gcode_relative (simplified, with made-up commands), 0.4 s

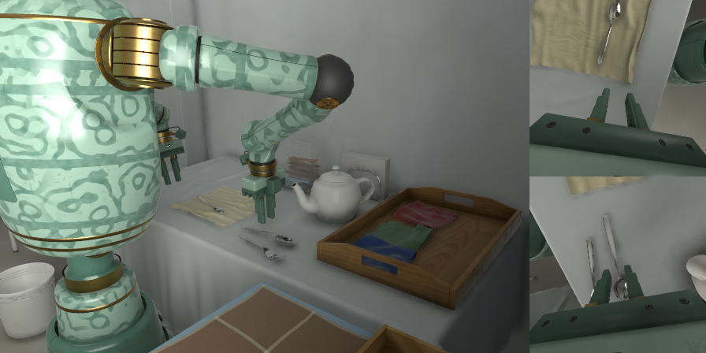R 384 -181 59, 7 4 -100, 100 0 7, 24. L 379 221 80, 1 -25 -97, -100 0 -1, 28. Base. Camera -332 -884 495, 68 66 -31, 69 -72 -5

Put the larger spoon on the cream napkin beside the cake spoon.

T1 G91 G1 X0.0 Y-5.5 Z-1.5
